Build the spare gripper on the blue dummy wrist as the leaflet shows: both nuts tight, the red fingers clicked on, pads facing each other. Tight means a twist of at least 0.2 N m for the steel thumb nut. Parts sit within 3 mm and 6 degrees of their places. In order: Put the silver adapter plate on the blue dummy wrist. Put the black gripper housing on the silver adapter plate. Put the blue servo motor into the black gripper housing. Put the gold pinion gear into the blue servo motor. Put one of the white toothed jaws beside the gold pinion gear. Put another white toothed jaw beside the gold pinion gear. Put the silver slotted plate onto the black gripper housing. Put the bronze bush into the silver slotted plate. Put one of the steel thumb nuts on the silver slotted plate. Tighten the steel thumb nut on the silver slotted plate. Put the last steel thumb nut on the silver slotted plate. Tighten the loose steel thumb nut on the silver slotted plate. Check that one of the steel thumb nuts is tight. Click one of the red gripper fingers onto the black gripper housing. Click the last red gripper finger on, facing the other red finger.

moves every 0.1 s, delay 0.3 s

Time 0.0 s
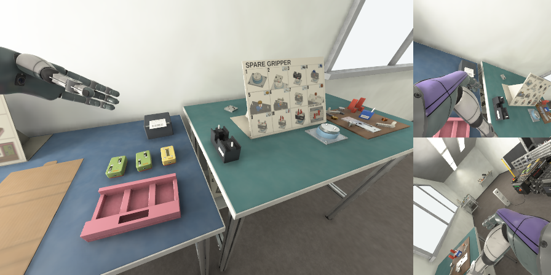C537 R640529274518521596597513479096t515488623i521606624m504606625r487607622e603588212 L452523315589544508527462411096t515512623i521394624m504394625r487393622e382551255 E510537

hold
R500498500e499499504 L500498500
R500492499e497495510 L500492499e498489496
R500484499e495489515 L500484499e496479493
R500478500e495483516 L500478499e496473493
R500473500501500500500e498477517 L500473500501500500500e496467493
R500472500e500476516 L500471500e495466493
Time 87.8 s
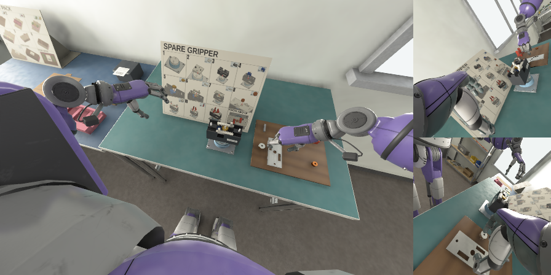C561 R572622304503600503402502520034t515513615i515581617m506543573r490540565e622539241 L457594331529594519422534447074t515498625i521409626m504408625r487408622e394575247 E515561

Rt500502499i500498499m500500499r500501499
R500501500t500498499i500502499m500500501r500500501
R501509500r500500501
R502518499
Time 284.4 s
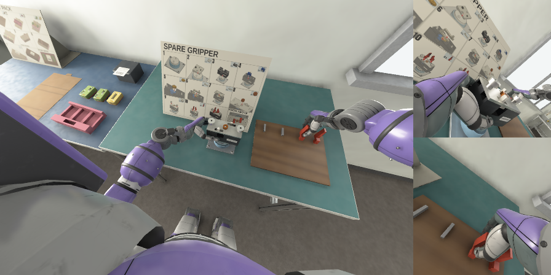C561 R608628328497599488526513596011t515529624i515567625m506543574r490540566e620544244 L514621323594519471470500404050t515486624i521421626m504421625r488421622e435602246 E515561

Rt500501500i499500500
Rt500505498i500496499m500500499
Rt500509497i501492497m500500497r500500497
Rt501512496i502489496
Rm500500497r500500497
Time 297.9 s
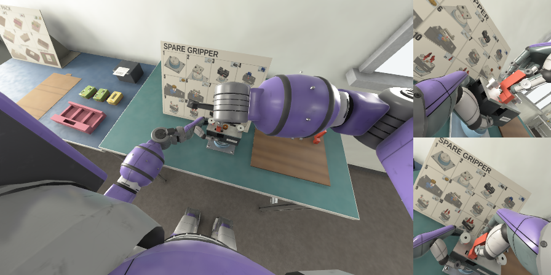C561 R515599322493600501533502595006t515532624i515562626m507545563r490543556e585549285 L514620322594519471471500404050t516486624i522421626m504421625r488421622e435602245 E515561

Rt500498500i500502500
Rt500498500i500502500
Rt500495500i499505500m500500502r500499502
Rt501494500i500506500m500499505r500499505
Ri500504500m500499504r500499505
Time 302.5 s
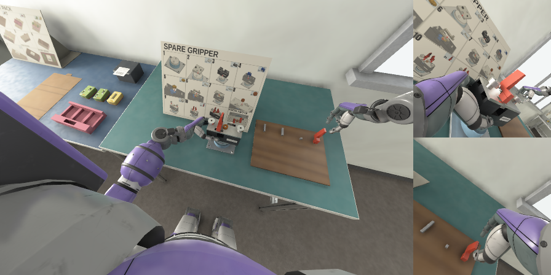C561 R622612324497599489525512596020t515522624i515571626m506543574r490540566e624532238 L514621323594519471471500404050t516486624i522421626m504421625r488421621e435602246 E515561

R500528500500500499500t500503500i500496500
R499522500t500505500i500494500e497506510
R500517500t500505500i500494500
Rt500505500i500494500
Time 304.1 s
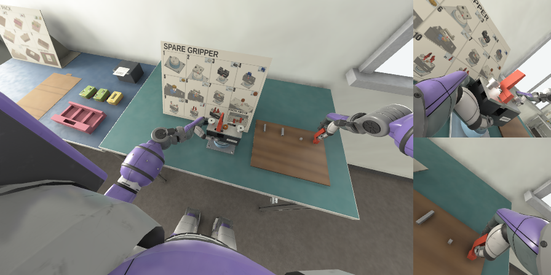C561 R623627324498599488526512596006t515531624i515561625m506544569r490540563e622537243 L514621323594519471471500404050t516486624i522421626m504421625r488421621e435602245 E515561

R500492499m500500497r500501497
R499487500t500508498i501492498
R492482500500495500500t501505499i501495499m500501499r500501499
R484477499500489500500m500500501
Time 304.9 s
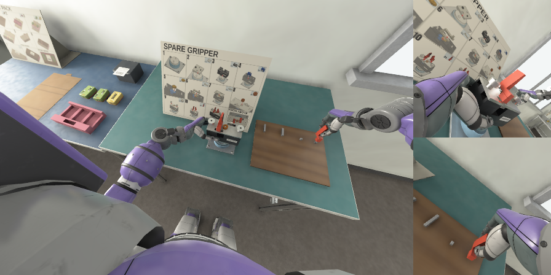C561 R619619324499599488519512597008t515530624i516561626m506545564r490542557e624534240 L514621323594519471471500404050t516486624i522421626m504421625r488421621e435602245 E515561

R467486498501469501500t500509497i501490497r500500499
R466487498501468501500t501510497i502489497m500501498r500501498
R467489498501468501500t501512497i502489497e498498510
R466489498500468502500
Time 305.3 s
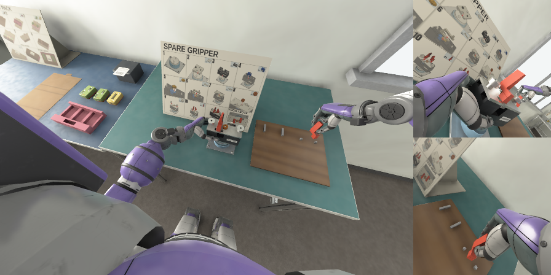C561 R607612323502599490479510597007t515530624i516561626m506544565r490542558e624532238 L514621323594519471471500404050t516486624i522421626m504421625r488421621e435602245 E515561

R467489498500469502500m500500499
R466489498500469502500i501488496r500500499
R466490499500469502500
R467490499500469502500
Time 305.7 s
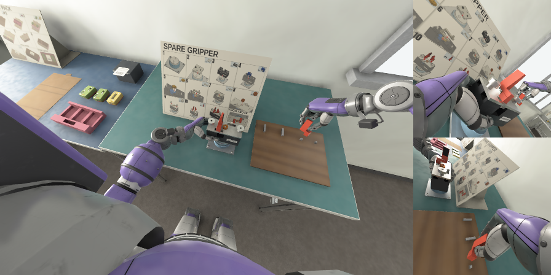C561 R593607322505600493438508578007t515531624i516561626m506545564r490543556e623531241 L514620322594519471471500404050t516486624i522421626m504421625r488421621e435602245 E515561

R467491499500469501500t501510497i501490497e489500524
R466491498500469501500t501506498i501494498e487499527
R466490499500469502500t501505499i501495499m500499502r500500502e485499529
R467492498499470502500i501494498r500499502
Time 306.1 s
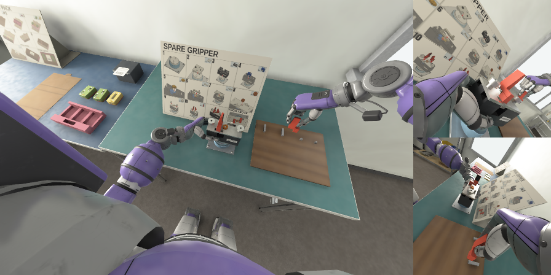C561 R579602322505600496410506543007t515530624i515560626m506545563r490543556e621532249 L514620322594519471471500404050t516486624i522421626m504421625r488421621e435602245 E515561

R466490499499469501500i501495499m500499503r500499503
R465491499499469501500
R466492499499469501500t501507498i501494498
R466493498499469501500t500505498e472498532
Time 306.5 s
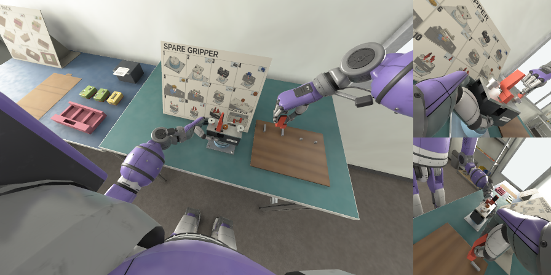C561 R565598321504600498400504499008t515530624i516561626m506544564r490543557e615532260 L514621323594519471471500404050t516486624i522421626m504421625r488421621e435602245 E515561

R466492498498469501500i500494498e469496532
R466493499498469501500t501507498i501493498e466497531
R466494499499470500500t501508498i501493498m500501499r500500499
R465494499499470500500t501509498i501492498m500501498
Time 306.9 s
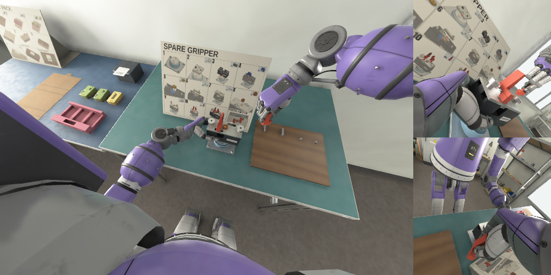C561 R551595321503600499411502455007t516530624i516561626m506544566r490542559e605533274 L514621323594519471471500404050t516486624i522421626m504421625r488421621e435602245 E515561

R464496499498469500500t501508498i501493498r500501498
R466500499498471500500t501507499i501494498r500501499
R472505499499478500500t501505499i501495498e464501516
R480508499500486500500t500506499i500494499m500500501r500499501
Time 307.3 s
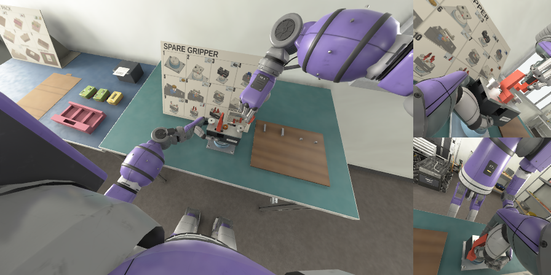C561 R536592320503600498439500421007t516530624i516561626m506545565r490542558e590532286 L514621323594519471471500404050t516486624i522421626m504421625r488421621e435602245 E515561

R490506499m500499502
R497503499500498500500t500505499r500499502
Ri501494498
hold
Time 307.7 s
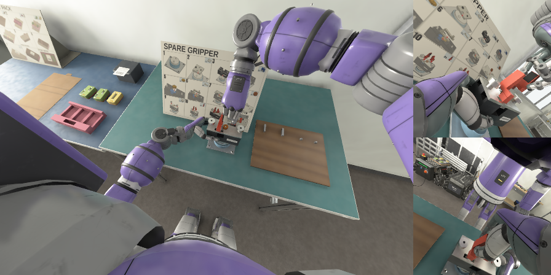C561 R525593320503600497468498405008t516530624i516561626m506545564r490543557e575533293 L514621323594519471471500404050t516486624i522421626m504421625r488421621e435602246 E515561

hold
R500502501497499501500
R500504501495498502500
R500505501
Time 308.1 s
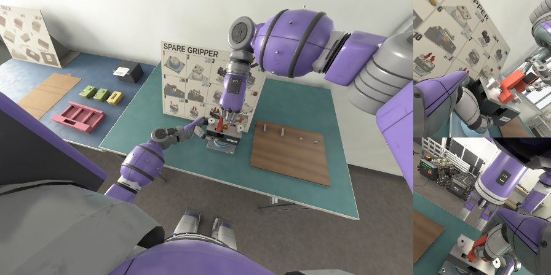C561 R524594319503600497470498405007t515530624i515561626m506544566r490542559e574534293 L514621323594519471471500404050t516486624i522421626m504421625r488421621e435602246 E515561

R500504501
R500503501499500500500
R500503500
R500504500
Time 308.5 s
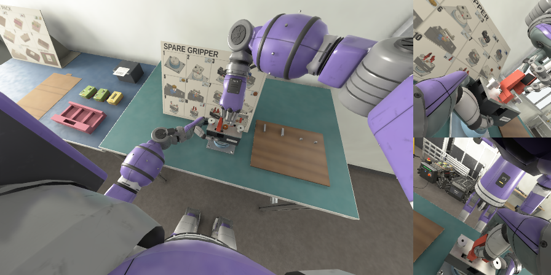C561 R524595319502600493471493404007t515530624i515561626m506544566r490542559e572535294 L514621323594519471471500404050t516486624i522421626m504421625r488421621e435602245 E515561

R500505500
R500505500
R500505500
hold
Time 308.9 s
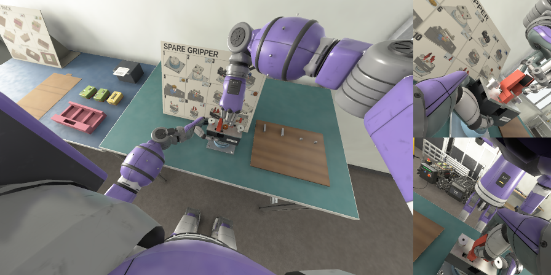C561 R524596320501600492471493404007t515530624i515561626m506544566r490542559e571536294 L514621323594519471471500404050t516486624i522421626m504421625r488421621e435602245 E515561

hold
hold
R500503501
R500505500
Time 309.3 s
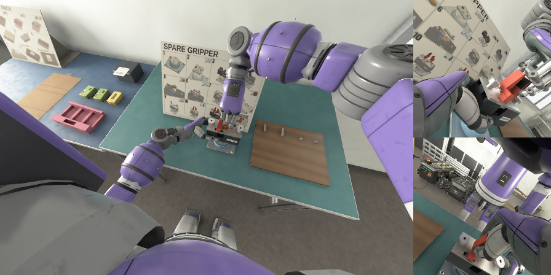C561 R524598319502600492471492404007t515530624i515561626m506544566r490542559e571537294 L514621323594519471471500404050t516486624i522421626m504421625r488421621e435602246 E515561

R500507500
R500507501t501506498i501493498
R500508501t500506498i501491497r500500499
R500509500t500506499i502488497m500501498r500501498
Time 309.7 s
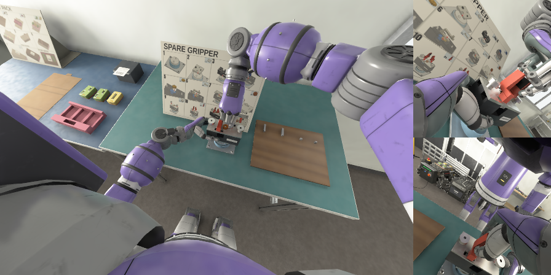C561 R524599320501600492471493404007t515530624i515561626m506544566r490542559e571538294 L514621323594519471471500404050t516486624i522421626m504421625r488421621e435602246 E515561

R501509500t500507499i502487496
R501508501t500508498i502486496m500501498r500501498
R501505501t500509498i502486496m500500498
R501502500
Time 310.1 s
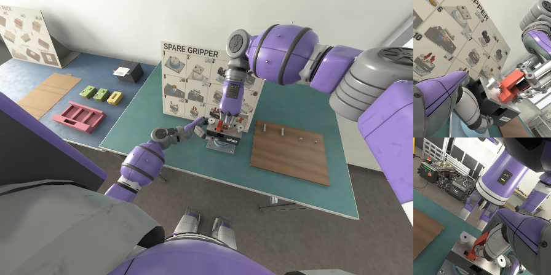C561 R523600320501600492472493404006t516532623i515563626m507544566r490542558e570538294 L514621323594519471471500404050t516486624i522421626m504421625r488421621e435602246 E515561

R501499500
R500497500
R500496501
R500496501t501510497i502490497
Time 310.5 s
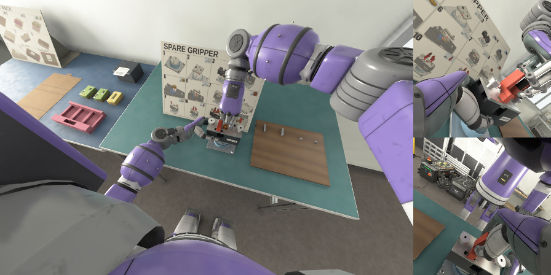C561 R524600320502600492472493404006t516532624i515562626m507545563r490543556e571538294 L514621323594519471471500404050t516486624i522421626m504421625r488421621e435602246 E515561

Rt501510497i501492498
R500497500t501511497i501491497
Rt501512497i501490497
Rt501512496i502489496
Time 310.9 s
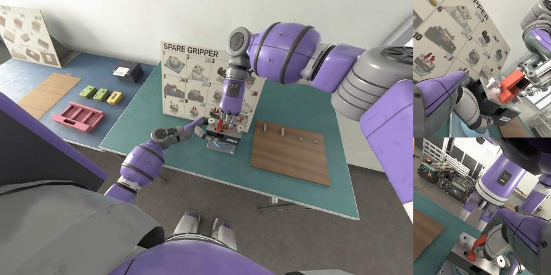C561 R524599319502600492471493404007t516530624i516560626m507545563r490543556e571538294 L514621323594519471471500404050t516486624i522421626m504421625r488421621e435602245 E515561

Lt499472494i499517497m500508499r500504500
R500499500 L500500500t499490499i500506499m500503499r500501500
R500500500 Lt500501500i500499500m500499500r500499500
Re501496501 L500499500t500501500m500499500r500499500
R501500499t501509498i501492498 L499498500t500501500i500498500m500498500r500498500
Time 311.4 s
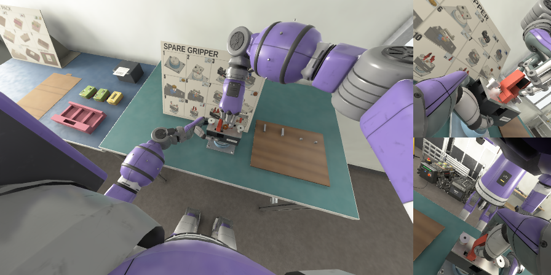C561 R524598320502600492471493404007t516530624i516561626m507545563r490543556e571538294 L514621323594519471471500404050t516486624i522421626m504421625r488421622e435602245 E515561

Rt500503499i500497499 L494497501t500501500i500498500m500498500r500497500
R501498500t500499500i500501500 L489496502500499500500t500506500i500495500m500494500r500494500
R500493500t500499500i500501500 L486496502t500509500i500490500m500490500r500490500
R500486500t500498500i500502500 L485495503500499500500t500496500i499503500m500503500r499503500
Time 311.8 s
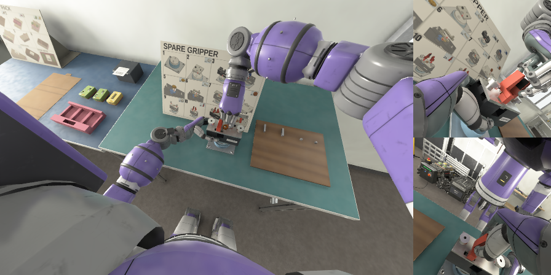C561 R524598319502600492471493404007t516530624i516561626m507545563r490543556e571537294 L514620322594520471470500404055t515489624i522419626m504419625r488419622e434601245 E515561

R500481500t500498500i500502500 L486494503500499500500t500488499i499507499m500506499
R500478500t500495500i500507500m500500502r500499501 L487495503t500498500i499499499m500501500r500501500
R500477499r500499505 L491498502500499500500t500498500i500497500m500502500r500502500
R502477499500502500500m500499507r500499505 Lt500493500i500505500r500506500
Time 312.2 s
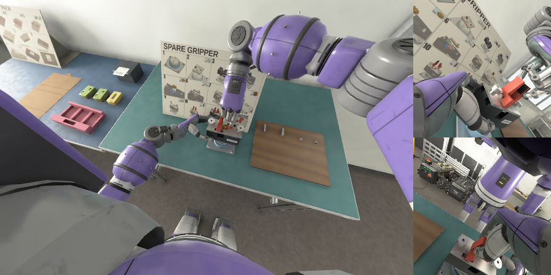C561 R524594319501600492472493404011t515528624i515563626m507545563r490543556e572535294 L508618324594520472472500404061t515492625i521416626m504415625r488415622e431601245 E515561

R512478497500511500500m500498508r500499506e521486492 L500500500t501481498i500514499m500507499r500503500
R524479494500521500500m500499507r500499505e538486484 Lt502471494i500519497m500509498r500504499
R534484491500527500500m500500502r500499504e550491475 Lr500505499
R538492489499528501500m500500502e552497470 Lt501478496i500511499m500506499r500504499
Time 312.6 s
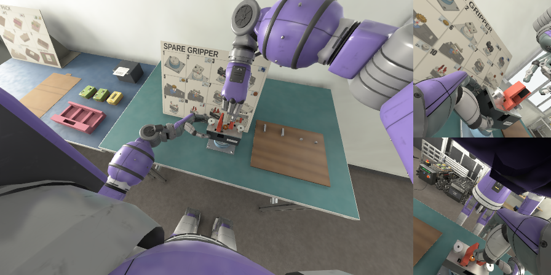C561 R524585319501600492469493405018t515524624i515570626m507544568r490542561e574531294 L505617324594520473473500404053t515486624i521418626m504418625r487419622e430600244 E515561

R539495489499527501500m500501502 Lt501484498i500508500m500503500r500502500
R537498490499526500500 Lt501490499i500505500m500502500
R531499492500522500500 Lt500497500i500502500m500501500r500501500
R524500494500516500500 Lt500501500i500500499m500500499r500500499
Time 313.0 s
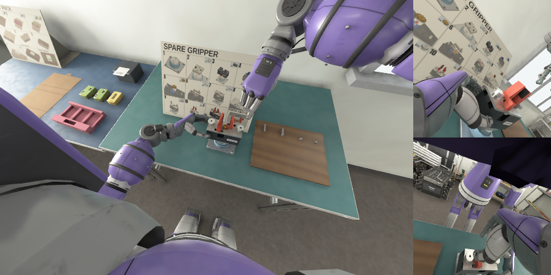C561 R538579315498600492436493423018t515524624i515570626m507543573r490540566e592527285 L505617325594520473473500404051t515485624i521420625m504419625r487419621e430600245 E515561

R514500496500509500500 Lt500501500i500499500m500499500r500499500
L499500500t500501500i500498500m500498500r500498500
L492499502t500502500i500498500m500497500r500497500
L484498506t500506500i500495500m500495500r500494500
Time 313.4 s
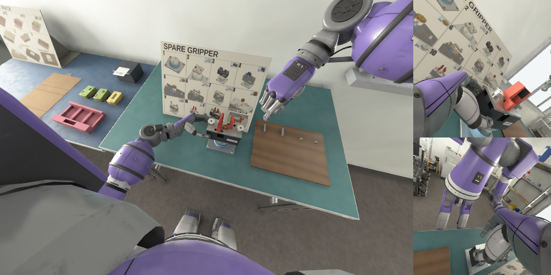C561 R550579312496600493417493444018t515524624i515570626m507544574r490540566e607527272 L505617325594520473473500404054t515487625i521418625m504418625r487418621e430600245 E515561

L474495510500501500500t500509500i500493500m500492500r500492500
L467492512m500495500
L464488512500502499500
L466485511
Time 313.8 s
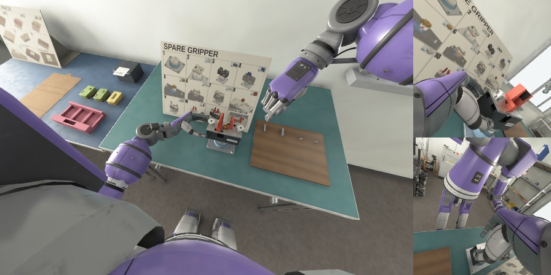C561 R550579312496600493417493445018t515524624i515570626m507544574r490540566e608528270 L501616326594520473473500404062t515491625i521414625m504414625r487413621e428599245 E515561

L472484509500501500500
L480486507
L489492504
hold
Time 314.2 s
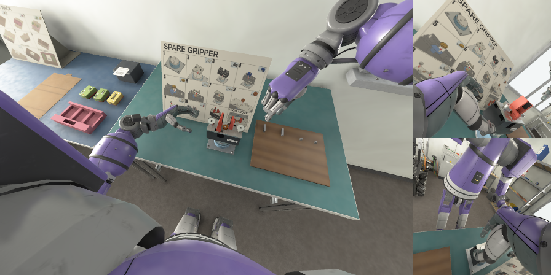C561 R550579312496600493417493445018t515524624i515570626m507544574r490540566e608528270 L486611331594519472471500404072t515497625i521410625m504410625r487409621e422597249 E515561

hold
hold
hold
hold
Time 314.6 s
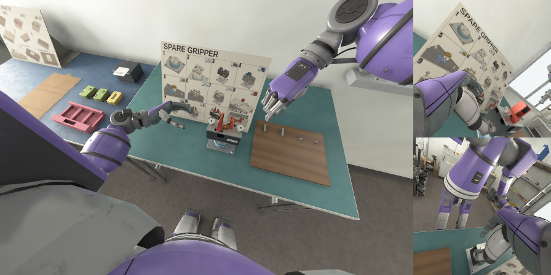C561 R550579312496600493417493445018t515524624i515570626m507544574r490540566e608528270 L482608332594519471471500404072t515497625i521410625m504410625r487409621e418595250 E515561

hold
hold
hold
hold
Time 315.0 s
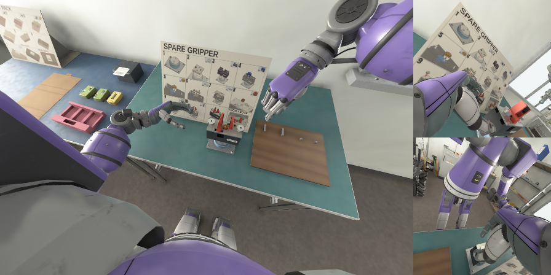C561 R550579312496600493417493445018t515524624i515570626m507544574r490540566e608528270 L482608332594519471471500404072t515497625i521410625m504410625r487409621e418595250 E515561

hold
hold
hold
hold
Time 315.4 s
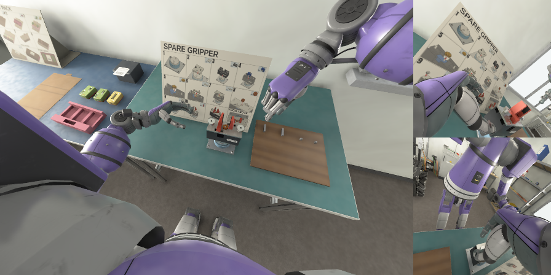C561 R550579312496600493417493445018t515524624i515570626m507544574r490540566e608528270 L482608332594519471471500404072t515497625i521410625m504410625r487409621e418595250 E515561

done
